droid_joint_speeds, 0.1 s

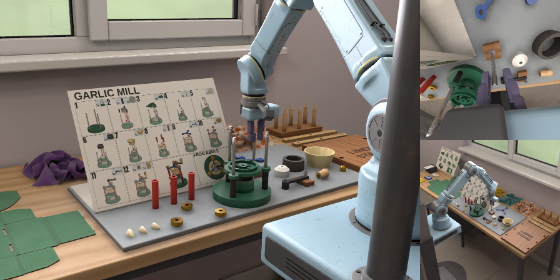R joints 12 43 8 101 -20 43 -11, 584 -64 888, 0 0 -100, 1 -100 0, 21. Torso joints 532. Base. Camera -412 693 1252, 81 -50 -29, -52 -85 1

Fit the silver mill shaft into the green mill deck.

[-0.01, 0.01, 0.00, -0.01, 0.00, 0.01, 0.00, 0.71, 0.000, 0.000, 0.000, 0.00]
